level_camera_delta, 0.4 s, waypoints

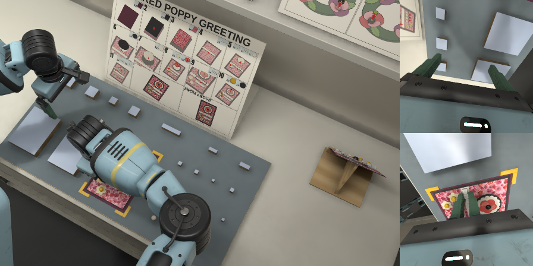R -245 1080 396, 0 100 0, 47 0 88, 12. L -354 1007 569, 0 100 0, -48 0 -88, 110. Base. Camera 1107, 0 91 42, 100 0 0

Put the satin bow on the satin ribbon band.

R501501500500500500506 L500500501 B500500500
